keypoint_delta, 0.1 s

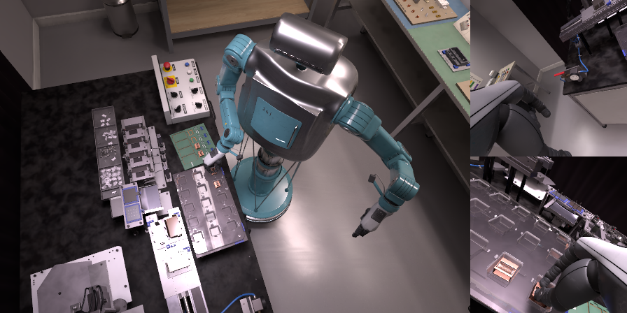R -20 1325 582, 7 98 -19, -95 1 -31, 0, tips 15 36 124, 16 56 126, 6 44 69. L 510 1079 271, 0 100 0, 58 0 82, 39, tips 15 -10 124, 15 -84 125, 6 -44 74. Base. Camera 1634, 5 89 44, 100 -6 0

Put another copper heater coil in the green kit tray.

R500496500t501506498i500495498m500500498 L500500500503500504497500497t499501500i500501500m500500500 B500500500
